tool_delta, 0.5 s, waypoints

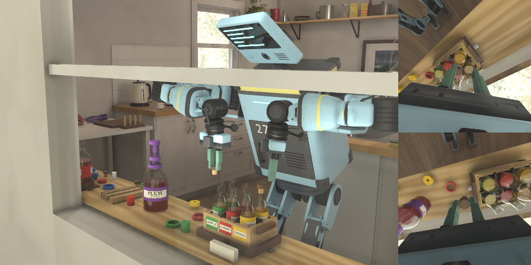R 58 380 1444, 1 100 0, 70 -1 -71, 25. L 232 366 1276, -10 99 1, -11 0 -99, 36. Base. Camera 599, 0 18 98, 100 0 0

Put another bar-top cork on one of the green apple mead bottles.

R484582482501500500494 L500500499500500500500 B500500500
